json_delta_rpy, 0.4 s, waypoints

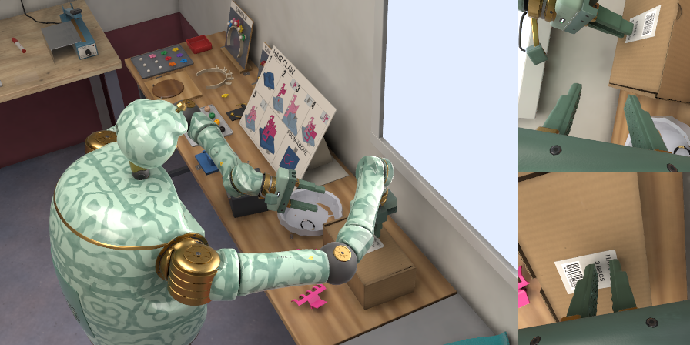R 605 -156 117, 0 0 -100, 99 -17 0, 15. L 525 -18 180, 79 -51 -35, -37 8 -93, 50. Base. Camera -262 -1221 1479, 35 68 -64, 85 -51 -8

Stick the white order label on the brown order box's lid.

{"right": {"position": {"x": -28.5, "y": 3.8, "z": -5.2}, "rotation": {"roll": 0.0, "pitch": 0.1, "yaw": 0.0}}, "left": {"position": {"x": 0.5, "y": 57.3, "z": 28.0}, "rotation": {"roll": 0.1, "pitch": 0.0, "yaw": 0.1}}, "base": {"forward": -0.1, "left": 0.0, "turn_left": 0.0}}
